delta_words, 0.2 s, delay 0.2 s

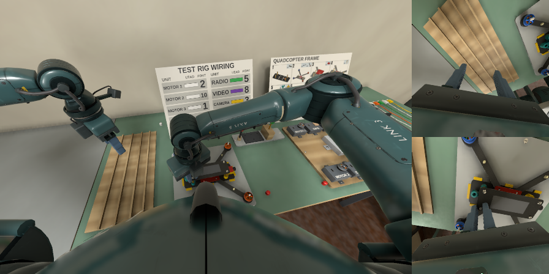R -45 418 204, 0 100 0, 80 0 60, 12. L -286 334 269, -1 100 1, 81 1 -59, 62. Base. Head 0 48. Camera 483, 0 74 67, 100 0 0

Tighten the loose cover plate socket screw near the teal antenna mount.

R away 1 ccw 43 close 12 L right 0 B500500500
